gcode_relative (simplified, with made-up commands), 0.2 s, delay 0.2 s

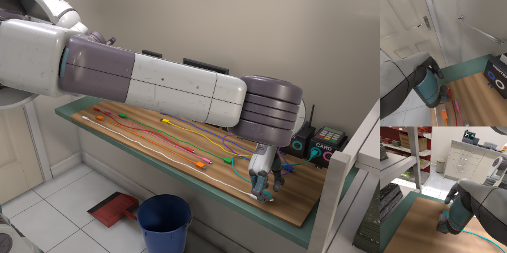R 527 -526 34, -3 -33 -94, -100 7 1, 21, tips 24 29 134, 25 87 135, 9 54 92. L 558 330 150, 28 4 -96, 9 -100 -2, 11, tips 24 -36 133, 26 -81 135, 8 -54 93. Base. Camera -223 -839 730, 66 55 -51, 64 -77 0

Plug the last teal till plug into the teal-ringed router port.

T1 G91 G1 X3.8 Y0.2 Z-6.1 A0.0 B0.0 C0.0 S21.4
T2 G91 G1 X0.0 Y0.0 Z0.0 A0.0 B0.0 C0.0 S11.0
